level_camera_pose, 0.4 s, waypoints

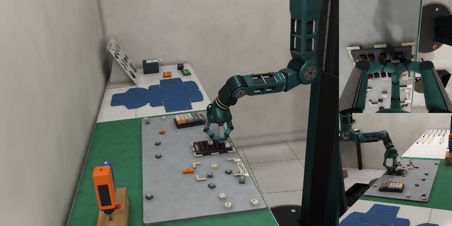R 138 628 1143, 0 100 1, 87 1 -49, 0, tips 0 -9 134, 6 4 134, -7 4 134. Base. Camera 663, -4 39 92, 100 9 0
R535657536500600501587501451000t500500500i500500500m500500500 B500500500

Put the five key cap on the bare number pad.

R528650513500600500554500416023t500488503i511506503m489506502
